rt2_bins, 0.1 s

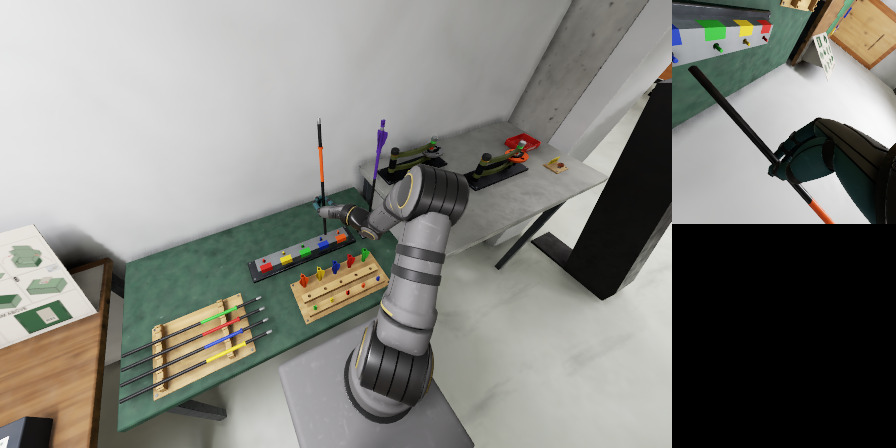R 571 -98 239, 96 -19 -18, 19 98 0, 5, tips 13 31 105, 17 49 105, 3 48 104. Base. Camera 9 125 825, 59 -28 -76, -43 -90 0

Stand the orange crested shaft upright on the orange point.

0 128 121 122 127 118 138 255 128 128 128 128 128 128 128 128 128 128 128 128
